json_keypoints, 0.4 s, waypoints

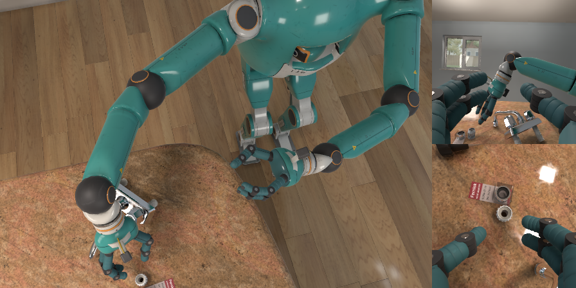R 612 -627 997, 45 5 -89, 32 -94 11, 40, tips 0 -29 145, 12 28 147, -12 28 147. L 516 -353 1145, 8 -94 34, -100 -9 0, 37, tips 0 28 145, 12 -27 146, -12 -27 146. Camera 752 -471 1895, -39 10 -92, 24 97 1
{"right": {"points": [557.6, -633.2, 1104.0, 602.5, -598.5, 994.0, 621.8, -655.2, 1000.5], "thumb": [0.0, -29.2, 145.4], "index": [11.5, 28.2, 146.6], "middle": [-11.5, 28.2, 146.6]}, "left": {"points": [505.6, -239.9, 1104.8, 486.9, -355.0, 1145.1, 544.1, -350.0, 1145.1], "thumb": [0.0, 27.7, 145.0], "index": [11.5, -26.9, 146.3], "middle": [-11.5, -26.9, 146.1]}}

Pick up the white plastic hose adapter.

{"right": {"points": [586.4, -628.6, 1047.4, 631.6, -595.1, 937.5, 650.1, -649.5, 943.8], "thumb": [0.0, -28.0, 145.2], "index": [11.5, 26.5, 146.0], "middle": [-11.5, 26.5, 146.0]}, "left": {"points": [505.9, -239.7, 1104.9, 487.1, -355.0, 1144.9, 544.5, -349.9, 1145.0], "thumb": [0.0, 27.9, 145.1], "index": [11.5, -26.7, 146.1], "middle": [-11.5, -27.0, 146.1]}}
